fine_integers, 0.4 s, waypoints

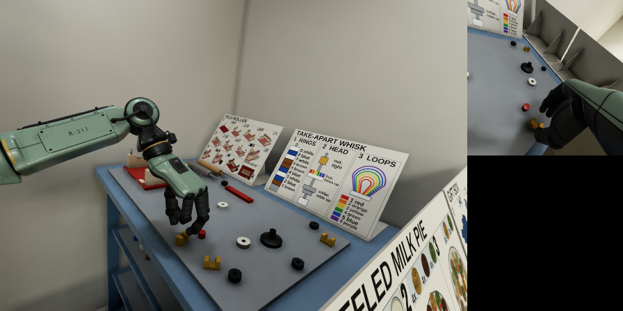R 505 -127 68, 0 0 -100, 38 -93 0, 33, tips 19 30 148, 30 81 150, 8 82 150, -13 49 79. Base. Camera 229 -540 370, 68 69 -25, 73 -68 13
50459,-12692,6792,-30817,-6073,-31,3301,1947,2961,14818,3025,8142,14981,813,8201,14994,-1332,4853,7925,0,0,0

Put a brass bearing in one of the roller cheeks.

50429,-12673,3779,-30831,-6041,-33,1773,2102,4350,14526,3025,7489,14828,812,7391,14785,-1331,4852,7639,-23,0,-1
